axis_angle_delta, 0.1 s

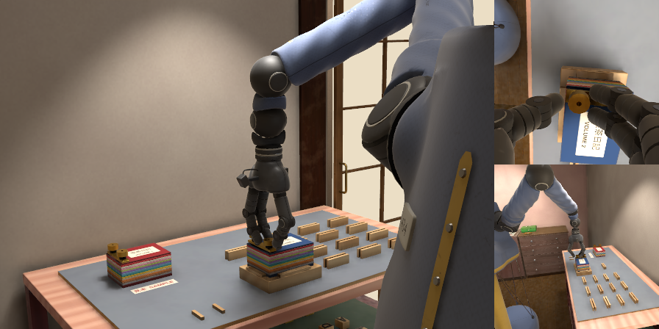R 240 -687 129, 1 0 -100, 52 -86 0, 28, tips 0 -26 176, 15 24 178, -15 24 178. Base. Camera 381 585 552, -7 -98 -20, -100 8 -2

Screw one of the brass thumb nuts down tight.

position: 0.0 0.0 0.0; gripper: 2.8; thumb: 0.0 0.0 0.1; index: 0.0 0.1 0.0; middle: 0.0 0.1 0.0
base: 0.0 0.0 0.0
